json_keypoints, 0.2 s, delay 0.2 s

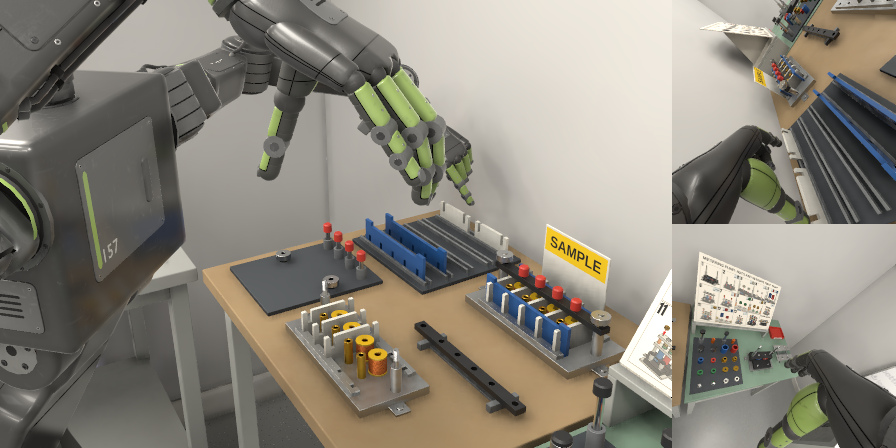R 424 -218 1335, 0 0 -100, 100 0 0, 96, tips 15 -12 123, 21 106 124, 4 106 125, -13 107 122, -28 104 102. L 390 655 952, 21 23 -95, -75 67 0, 69, tips 15 10 124, 15 -103 125, 6 -44 74, -10 -41 66, -21 -39 59. Base. Camera 563 -725 1542, -25 87 -43, 96 27 -3
{"right": {"points": [424.4, -218.1, 1454.6, 366.3, -218.2, 1334.7, 482.3, -218.3, 1334.6], "thumb": [15.0, -12.0, 123.1], "index": [21.1, 105.6, 124.2], "middle": [4.0, 106.3, 125.3], "ring": [-12.5, 106.7, 121.6], "little": [-28.1, 104.4, 102.2]}, "left": {"points": [364.5, 627.1, 1066.0, 356.8, 684.5, 951.9, 422.9, 625.5, 952.2], "thumb": [14.9, 10.1, 123.6], "index": [15.2, -103.2, 124.5], "middle": [6.4, -43.8, 73.8], "ring": [-9.5, -40.5, 65.9], "little": [-21.3, -39.1, 59.2]}, "base": [0.0, 0.0, 0.000]}

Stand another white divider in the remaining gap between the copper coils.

{"right": {"points": [424.6, -218.6, 1454.6, 366.4, -218.4, 1334.7, 482.4, -218.5, 1334.5], "thumb": [14.9, -12.0, 123.1]}, "left": {"points": [365.1, 665.6, 1039.7, 362.5, 724.7, 926.3, 424.6, 661.6, 926.6], "thumb": [14.9, 10.2, 124.0], "index": [15.2, -103.0, 124.6], "middle": [6.4, -43.8, 73.9], "ring": [-9.5, -40.2, 65.2], "little": [-21.1, -39.1, 58.7]}}
